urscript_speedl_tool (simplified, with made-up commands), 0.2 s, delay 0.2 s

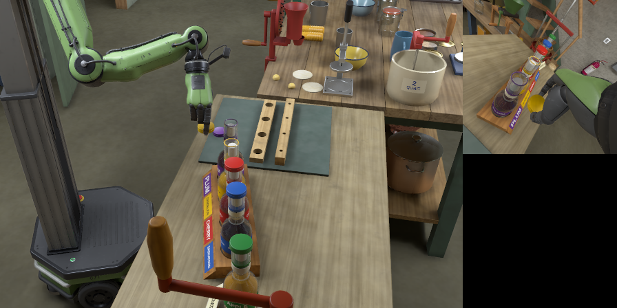R -74 730 1129, 1 100 0, 6 0 -100, 25, tips 16 20 124, 15 75 126, 6 45 63, -10 42 57. Base. Camera 941, 0 59 81, 100 1 0

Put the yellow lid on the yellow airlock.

speedl(in_tool([0.096, 0.126, -0.106, 0.00, 0.02, 0.34]), a=5)
rq_move(230)
set_thumb([0.000, 0.000, 0.000])
set_index([0.000, 0.000, 0.000])
set_middle([0.000, 0.000, 0.000])
set_ring([0.000, 0.000, 0.000])
set_base([0.000, 0.000, 0.00])
